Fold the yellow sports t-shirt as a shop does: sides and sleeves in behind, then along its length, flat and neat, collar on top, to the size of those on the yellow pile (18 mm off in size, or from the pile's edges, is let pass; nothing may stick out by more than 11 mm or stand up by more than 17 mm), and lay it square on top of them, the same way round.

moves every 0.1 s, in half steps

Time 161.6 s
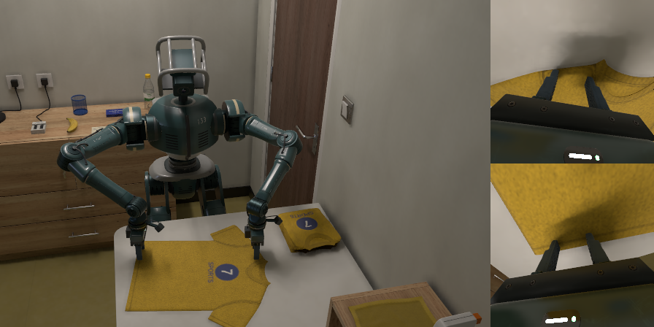C530 R409818618500600500504500400050e348728644 L518818623500600500505500400050e550728681

R500502500
hold
hold
R500502500 L500502500
R500504500 L500504500
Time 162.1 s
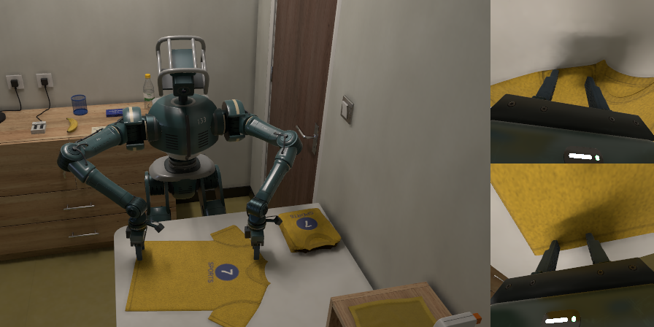C530 R409818618500600500504500400050e348728644 L518818623500600500505500400050e550728681

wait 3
R500502500 L500504500
R500504500
L500504500
R500504500
hold
hold
R500504500500500500494 L500504500502500499494
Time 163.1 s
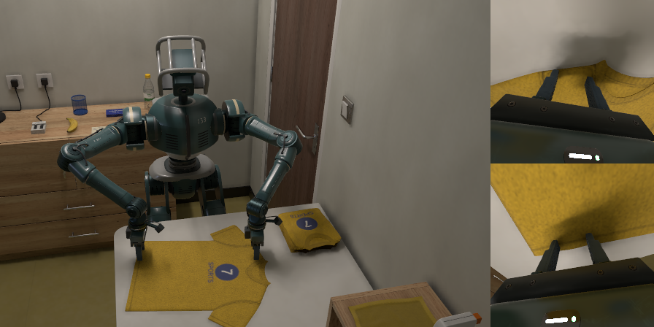C530 R409819618500600500504500400049e348728644 L518818623500600500505500400050e550728681

hold
hold
hold
R500504500502500499494 L501504502500500500494
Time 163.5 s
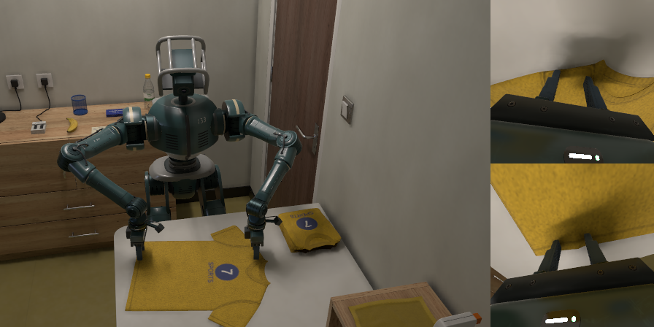C530 R409819618500600500505500400041e348728644 L518818622500600500505500400041e549728681

hold
R500504500500500500500
hold
R500504500500500500495 L501504502501500502495
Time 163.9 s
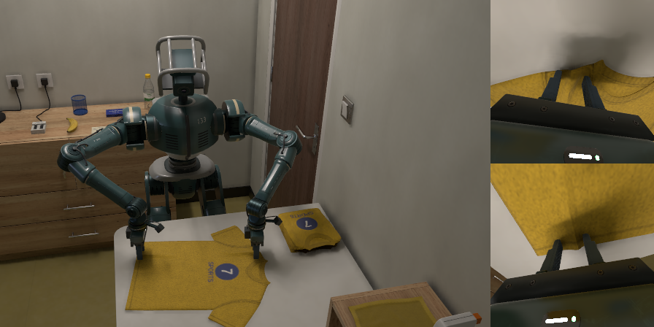C530 R410819618500600500504500400035e348728644 L518818623500600500505500400035e550728681

hold
hold
L501504502502500499500
R498504501500500500494 L501504502502500499494
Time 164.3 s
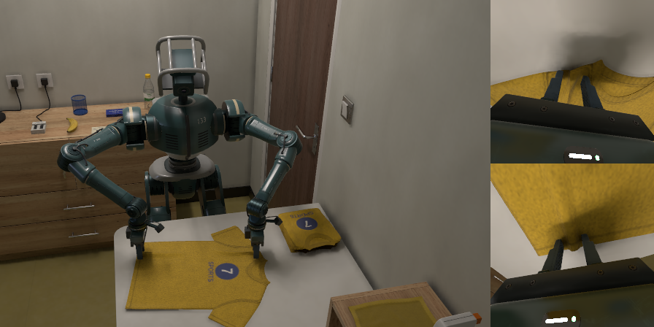C530 R410819618500600500504500400031e348728644 L518818623500600500505500400031e550728681

hold
hold
hold
R500504500501500502495 L500504500500500500495
hold
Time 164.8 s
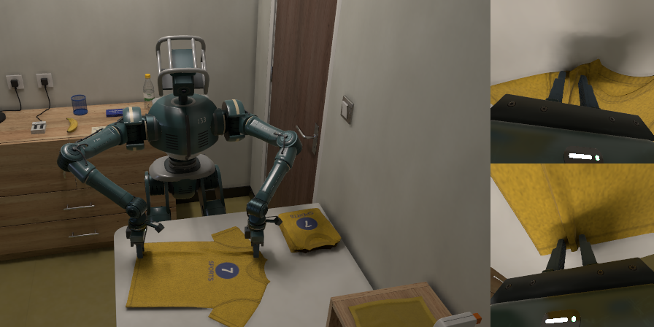C530 R410819618500600500505500400025e348728644 L518818622500600500505500400025e550728681

hold
L501504502
R500504500500500500494 L501504502502500499494
hold
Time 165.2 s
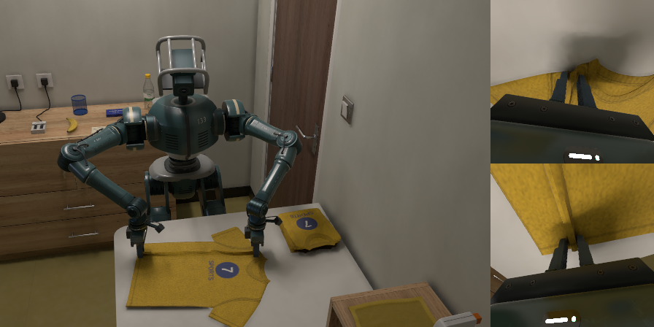C530 R410819618500600500504500400019e349728643 L518818623500600500505500400019e550728681

R498504501
hold
R498504501502500499494 L501504502500500500495
hold
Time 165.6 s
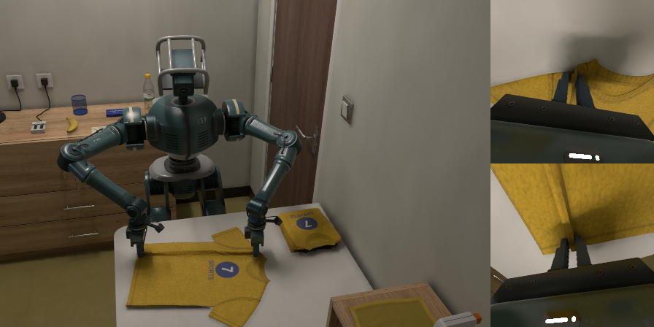C530 R410819619500600500505500400014e348728644 L518818622500600500505500400015e550728681

R500504500500500500500
hold
R500504500500500500496 L500504500502500499495
hold
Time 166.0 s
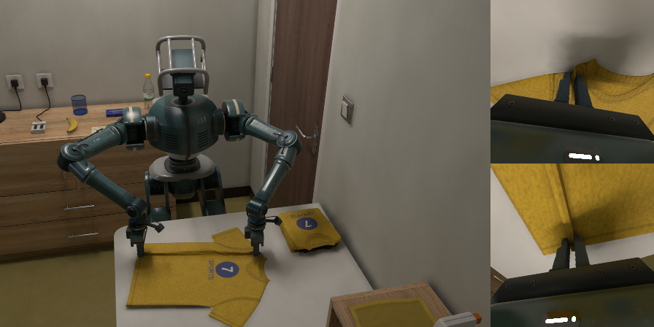C530 R410819618500600500505500400011e348728644 L518818622500600500505500400010e550728681

hold
hold
R498504501500500500496 L501504502501500502497
hold
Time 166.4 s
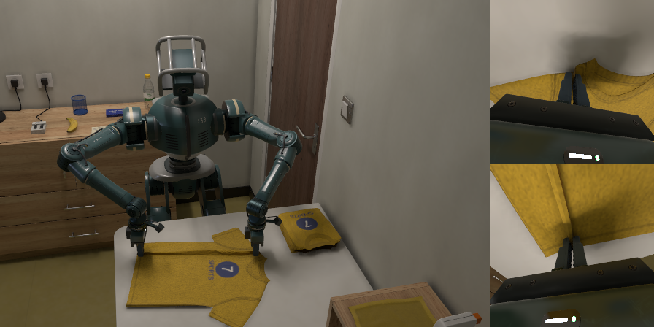C530 R410819619500600500505499400005e348728644 L518818622500600500505500400006e549728681

hold
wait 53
R500500500 L501500502
R500486500e502484499 L501486502e500484500
R500468500e502464499 L500468500500500500495e499466498
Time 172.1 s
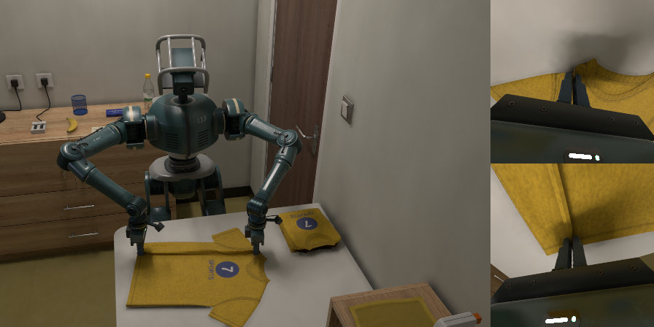C530 R410816618500600500505500400005e348727644 L518816623500600500505500400005e550727681

R499454498e502452499 L500454500e499454498
R497454500e500454500 L500454500e499454498
R500460500e502458499 L500460500e499458498
R500474500e502472499 L500474500e497474497
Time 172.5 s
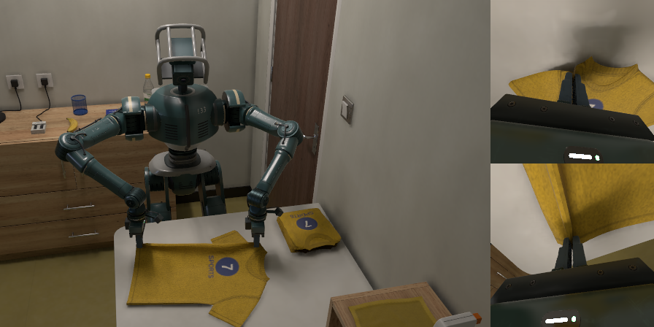C530 R410807618500600500505500400005e348717644 L518807623500600500505500400004e550717681

R500490500
hold
hold
hold
hold
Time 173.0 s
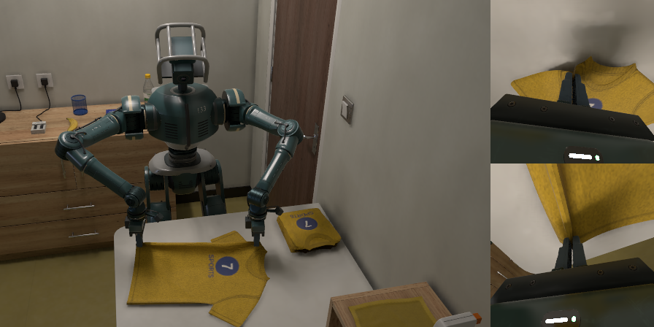C530 R410807618500600500505500400005e348716644 L518807623500600500505500400004e550716681

hold
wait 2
R499486490498500501500 L499484490497500500500
R500470482496500501500 L502470480494500500500
R501464476493500501500 L502464477493500498500
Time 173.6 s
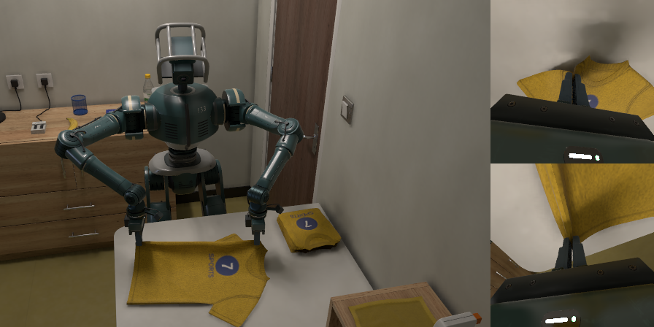C530 R410803616500600498505498400005e348715644 L518803620500600498505498400004e550715681

R501464476492500499500 L502466477493500498500
R501464476492500499500 L501466476492500499500
R500466479494500500500 L501466476493500501500
R501466476494500500500 L502464475493500501500
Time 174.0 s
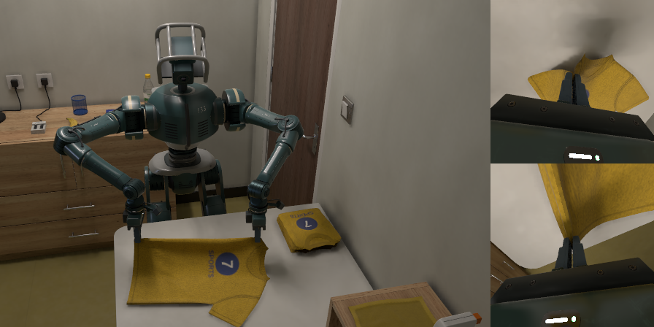C530 R410796612500600493505493400005e347712645 L518796616500600493505493400004e550712681

R501466476493500501500 L501464476493500498500
R501464476493500501500 L501466476493500498500
R501464476493500501500 L501466476492500499500
R501466476492500499500 L502466477493500501500
